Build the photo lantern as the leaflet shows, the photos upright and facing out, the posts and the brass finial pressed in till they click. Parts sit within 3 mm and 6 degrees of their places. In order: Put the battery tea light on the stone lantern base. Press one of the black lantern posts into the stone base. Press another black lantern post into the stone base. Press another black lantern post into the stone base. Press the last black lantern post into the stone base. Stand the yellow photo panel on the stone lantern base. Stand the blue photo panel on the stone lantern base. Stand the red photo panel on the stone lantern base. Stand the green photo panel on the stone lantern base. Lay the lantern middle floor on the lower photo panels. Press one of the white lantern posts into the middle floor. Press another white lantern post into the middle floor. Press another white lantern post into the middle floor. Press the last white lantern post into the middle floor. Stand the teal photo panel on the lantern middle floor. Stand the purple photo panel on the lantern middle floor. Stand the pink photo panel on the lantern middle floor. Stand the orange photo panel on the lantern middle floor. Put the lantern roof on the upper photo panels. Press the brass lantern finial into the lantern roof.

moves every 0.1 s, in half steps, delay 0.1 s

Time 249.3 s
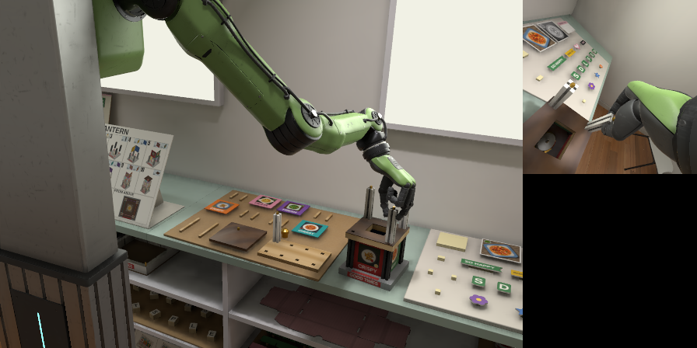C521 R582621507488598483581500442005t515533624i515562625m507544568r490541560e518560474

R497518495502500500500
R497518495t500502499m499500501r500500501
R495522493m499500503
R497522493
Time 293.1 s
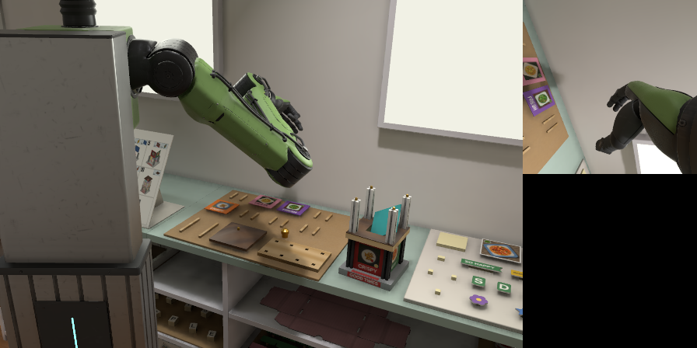C521 R521596599567575498513492599068t515505624i524588625m506588626r490540566e516592517

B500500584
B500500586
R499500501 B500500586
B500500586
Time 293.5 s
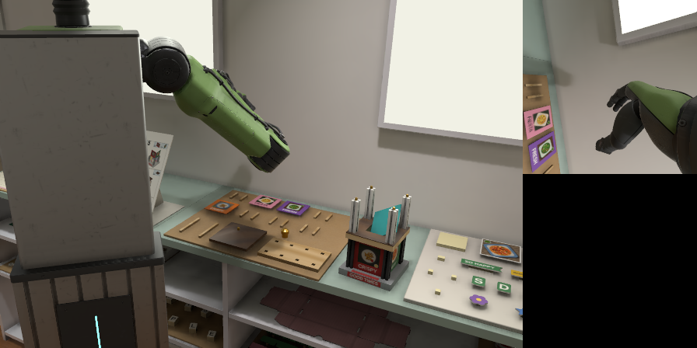C521 R486596621565575514488492599068t515505624i524588625m506588626r490540566e503592541

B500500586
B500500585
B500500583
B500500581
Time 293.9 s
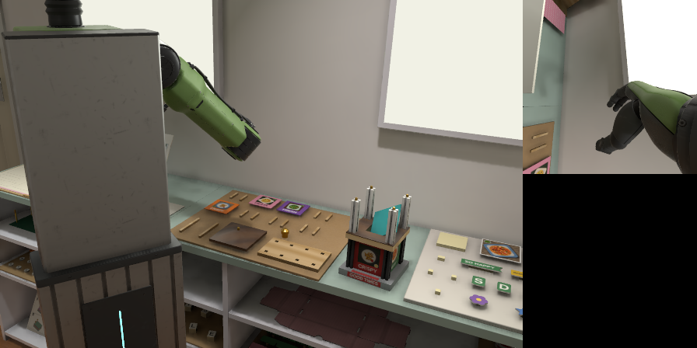C521 R448596634559575530463492593068t515505624i524588625m506588626r490540566e484592561

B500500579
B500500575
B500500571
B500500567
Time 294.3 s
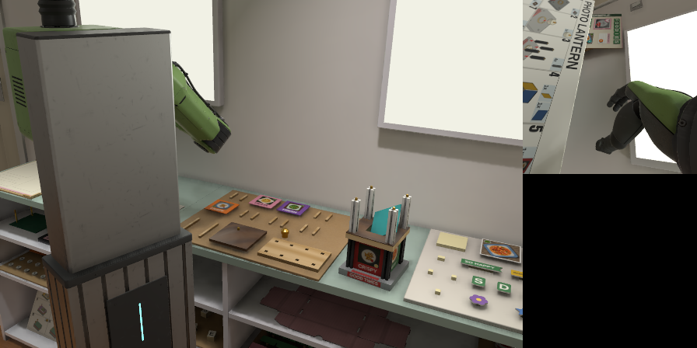C521 R411596638551575543443492582068t515505624i524588625m506588626r490540566e463592574

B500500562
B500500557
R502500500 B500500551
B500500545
